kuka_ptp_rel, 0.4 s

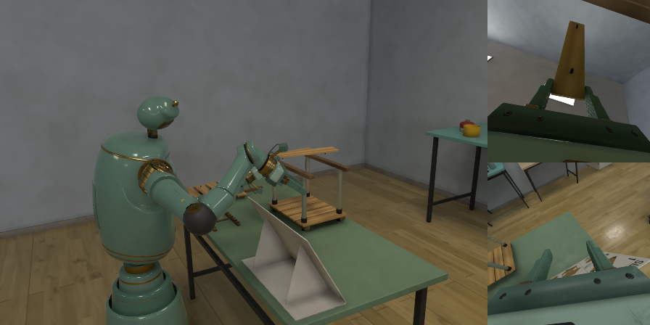R joints 67 75 -30 124 84 -100 -99, 552 -409 364, 78 -17 -60, -21 -98 1, 66. L joints 37 -11 -42 98 -77 -47 85, 600 -24 368, 87 1 50, -1 100 1, 57. Torso joints 239. Base. Camera 32 -1605 828, 25 93 -28, 96 -28 -4

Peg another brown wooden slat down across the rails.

R: PTP_REL {A1 0.10, A2 -0.07, A3 -0.03, A4 0.07, A5 0.05, A6 -0.18, A7 0.12}
L: PTP_REL {A1 -0.04, A2 0.05, A3 0.02, A4 0.10, A5 0.04, A6 0.02, A7 -0.04}
L: GRIP(46.9)
SET_base({forward 35.4, left -63.7, turn_left 3.38})
